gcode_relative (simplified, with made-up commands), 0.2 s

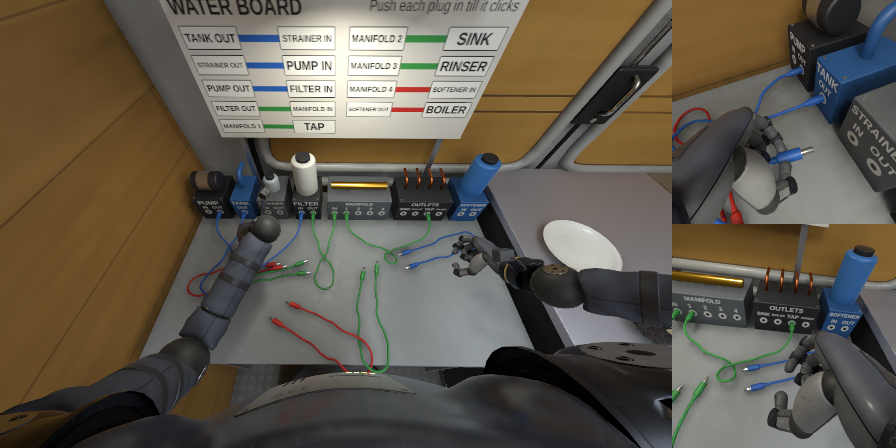R 360 -340 164, 18 46 -87, 93 -36 0, 14, tips 17 26 106, 17 67 107, 6 44 74, -10 40 66, -21 39 60. L 568 206 65, 44 -16 -88, -15 -98 10, 3, tips 17 -34 106, 19 -58 108, 6 -45 63, -10 -43 56, -22 -42 51. Base. Head -6 54. Camera 121 -7 702, 58 -6 -81, -10 -100 0

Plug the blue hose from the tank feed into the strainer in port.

T2 G91 G1 X25.4 Y-3.8 Z-14.3 A-1.3 B1.1 C1.2 S0.0
T2 M100 (thumb) 0.0 2.0 1.0
T2 M100 (index) 0.1 -0.9 1.0
